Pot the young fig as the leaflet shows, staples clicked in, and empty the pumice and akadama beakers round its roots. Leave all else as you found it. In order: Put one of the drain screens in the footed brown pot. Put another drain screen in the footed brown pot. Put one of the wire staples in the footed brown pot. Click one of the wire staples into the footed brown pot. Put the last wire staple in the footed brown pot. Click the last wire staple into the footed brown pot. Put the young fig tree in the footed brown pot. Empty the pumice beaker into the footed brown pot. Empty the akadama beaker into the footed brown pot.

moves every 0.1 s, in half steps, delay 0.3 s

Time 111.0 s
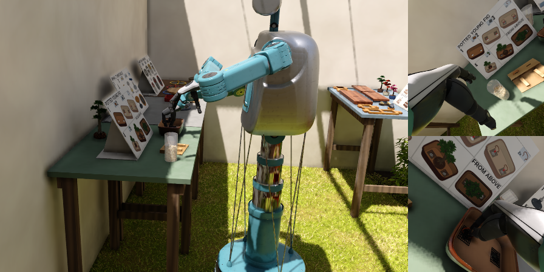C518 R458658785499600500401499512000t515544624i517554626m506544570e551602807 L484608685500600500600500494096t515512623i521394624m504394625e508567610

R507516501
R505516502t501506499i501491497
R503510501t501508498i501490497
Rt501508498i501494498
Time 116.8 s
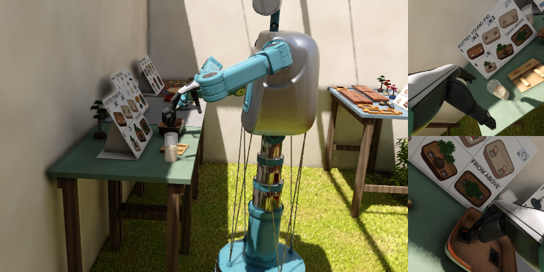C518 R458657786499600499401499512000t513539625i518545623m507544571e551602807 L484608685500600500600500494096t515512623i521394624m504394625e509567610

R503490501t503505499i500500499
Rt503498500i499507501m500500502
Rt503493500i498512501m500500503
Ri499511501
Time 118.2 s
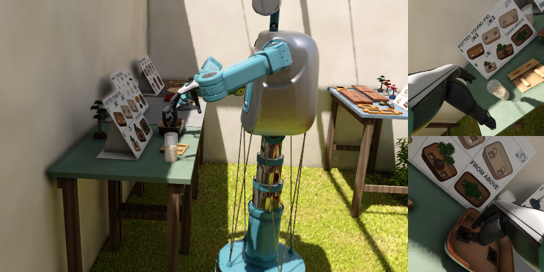C518 R459656786500600500401500512003t515534624i516560625m507544574e552601808 L484608685500600500600500494096t515512623i521394624m504394625e508567610

hold
hold
hold
Rt500505500i500495500
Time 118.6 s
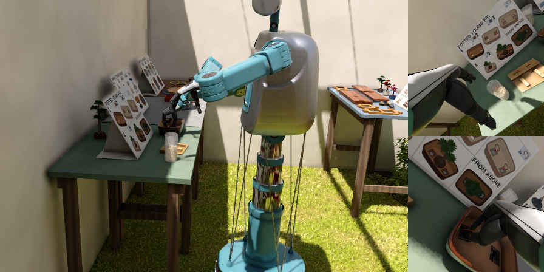C518 R459658786500600500401500512003t515534624i516560625m507544574e552602807 L483608685500600500600500494096t515512623i521394624m504394625e508567610

hold
Rt500505500i500495500
Rt500505500i501495500
Rt500504500i501495500
hold
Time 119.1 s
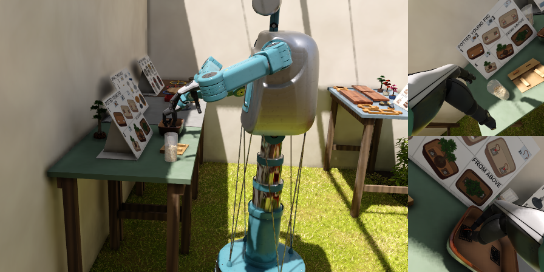C518 R459658786500600500401500512000t515537624i516556626m507544574e552602807 L483608685500600500600500494096t515512623i521394624m504394625e508567610

Rt500502499i500497499m500500499
Rm500500498
R500496500m500500497
R502490499
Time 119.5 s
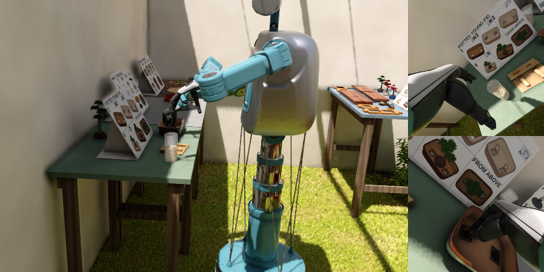C518 R459658786500600500401500512000t515539625i517554626m507544574e552602807 L484608685500600500600500494096t515512623i521394624m504394625e508567610

R501488502t501503499i500500499m500500498
R501494502
Rt500505500i500500501
Rm500500501
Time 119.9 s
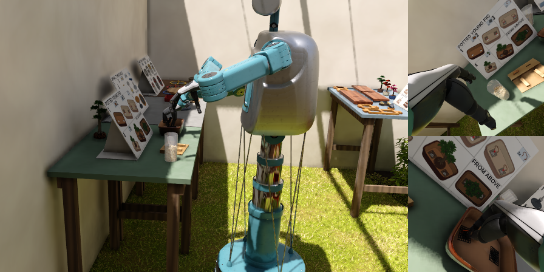C518 R459657785500600500401500512000t515539624i517550625m507544571e552602807 L483608685500600500600500494096t515512623i521394624m504394625e508567610

Rt500506499i500498499
hold
Rt501503499m500500499
hold
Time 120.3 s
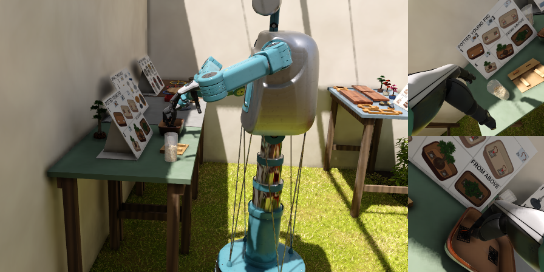C518 R459656786500600500401500512000t515542625i517550625m507544571e552602808 L483608685500600500600500494096t515512623i521394624m504394625e508567610

hold
R501464497t501502499i500499500
R500428491t501496500i499505501m500500502
R499406480500502500500t501490500i499510501m500500503
R499406462499504498500t501489500i499512500m500500504
R501426433499504498500
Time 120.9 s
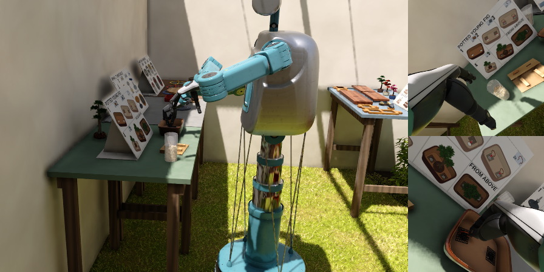C518 R459651785500600500401500512000t514542625i517551626m507544571e552601808 L483608685500600500600500494096t515512623i521394624m504394625e508567610

R501454406500504500500e459508458
R501486393502504499500
R502510390
R503528392500502500500
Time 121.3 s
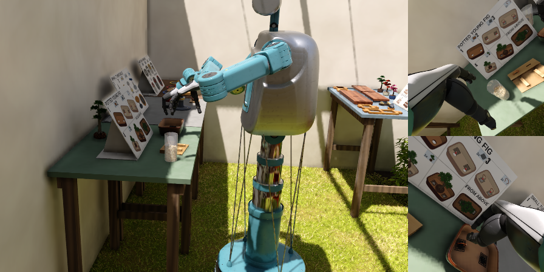C518 R459634774500600499401500515007t515531624i516562626m507544575e547599808 L484608685500600500600500494096t515512623i521394624m504394625e508567610

R502538394500504500500
R501544397
R501548402500502500500
R503546411498502501500
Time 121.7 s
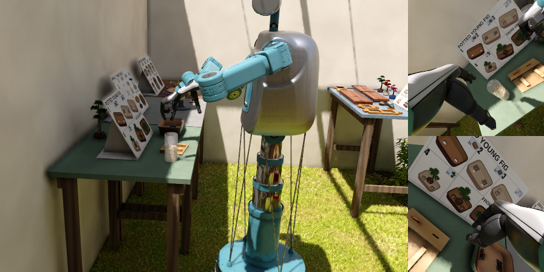C518 R459637751500600500401500517008t515530624i516564626m507544575e540604793 L483608685500600500600500494096t515512623i521394624m504394625e508567610

R502540428498504501500e493504445
R501524457
hold
hold
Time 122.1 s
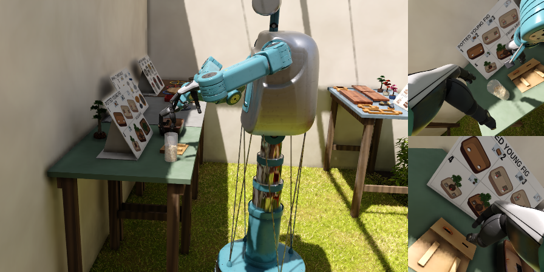C518 R460647730501600500402501519009t515530624i516564626m507544575e538607777 L483608685500600500600500494096t515512623i521394624m504394625e508567610

hold
R500500500
hold
hold
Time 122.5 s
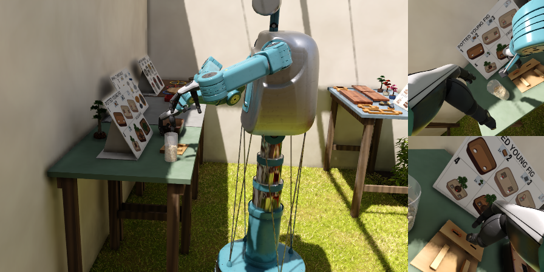C518 R460649727500600499402500520009t515530624i516564626m507544575e537607773 L484608685500600500600500494096t515512623i521394624m504394625e508567610

R499514494500498500500
R500526487
R499530485503498501500
R500526487
R500520491
